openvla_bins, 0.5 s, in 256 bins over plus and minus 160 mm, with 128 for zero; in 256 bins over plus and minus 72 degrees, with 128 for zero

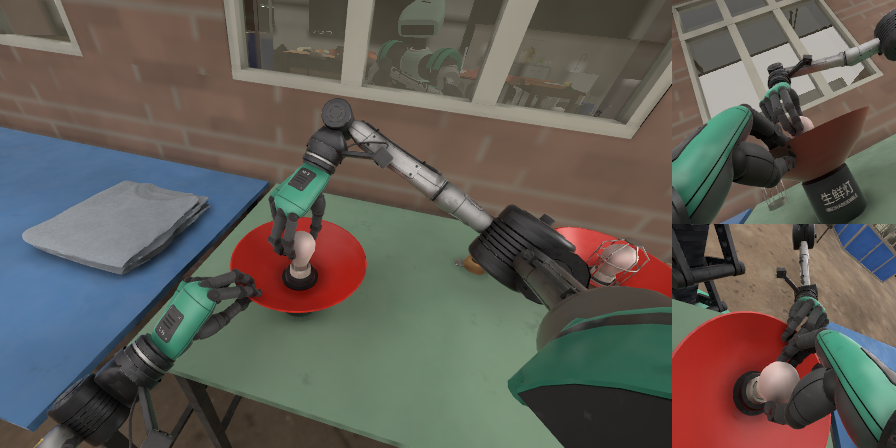R -64 34 492, -8 80 59, -63 42 -66, 47, tips 15 15 125, 24 78 126, 6 78 126, -10 40 66, -21 39 59. L -142 116 449, 57 -7 82, -26 93 26, 0, tips 15 -42 123, 24 -51 125, 6 -54 124, -10 -43 56, -22 -42 51. Base. Head -32 28. Camera 488, 9 -80 -59

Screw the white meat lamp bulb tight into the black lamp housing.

127 128 128 126 146 142 79 130 150 122 127 120 126 128 119 124 128 128 126 129 128 125 128 128 128 128 128 128 0 128 128 128 128 128 128 128 128 128 128 128 128 128 128 128 128 128 128 128 128
